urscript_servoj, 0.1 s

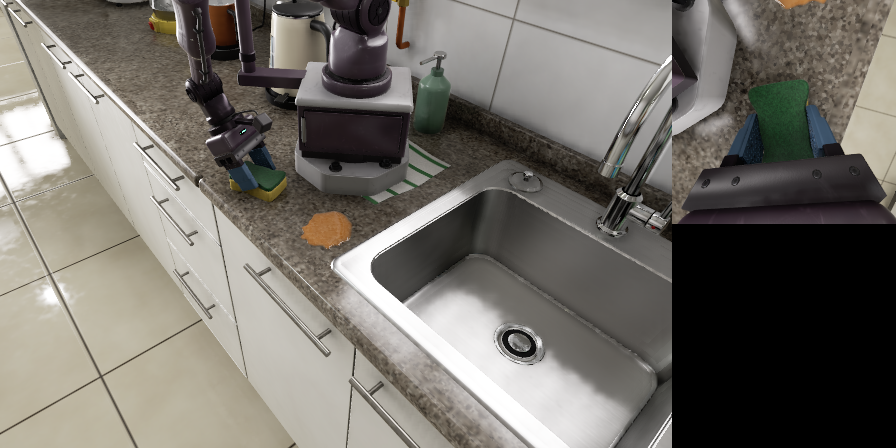R joints 43 57 -30 130 68 51 -24, 110 -178 929, 18 47 -86, 94 -35 0, 52. Camera 818 27 1449, -75 -5 -66, -9 100 2
servoj([0.7525, 0.9922, -0.5312, 2.2691, 1.1790, 0.8823, -0.4198])
rq_move(113)

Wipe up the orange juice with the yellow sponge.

servoj([0.7528, 0.9943, -0.5300, 2.2686, 1.1808, 0.8809, -0.4207])
rq_move(119)
